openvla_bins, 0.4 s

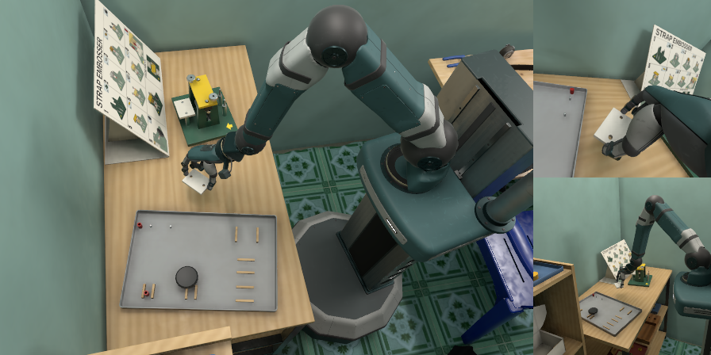R -190 3 1107, -24 69 69, -85 -49 19, 43, tips 15 7 124, 15 85 126, 6 45 64. Base. Camera 1083, 8 -49 -87

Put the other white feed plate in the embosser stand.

172 72 157 124 147 162 75 128 128 128 128 128 128 128 128 128 128 128 128
